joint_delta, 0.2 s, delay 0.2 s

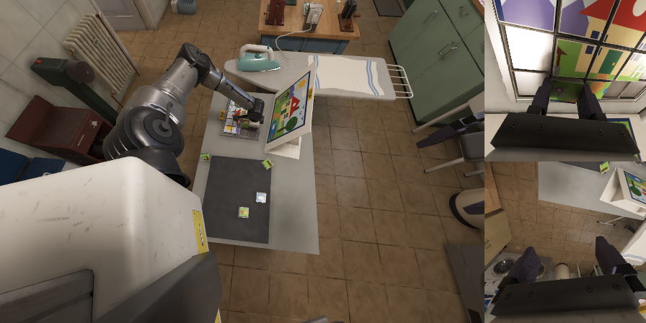R joints 118 8 -94 80 -63 95 -108, 499 43 588, 0 0 -100, 0 100 0, 94. L joints 36 70 -80 85 61 -48 4, 377 550 26, 6 14 -99, 40 90 15, 45. Torso joints 550. Base. Head 75 69. Camera 174 54 813, 9 35 -93, 97 -26 0

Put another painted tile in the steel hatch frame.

L500499500498499501501515 E500500
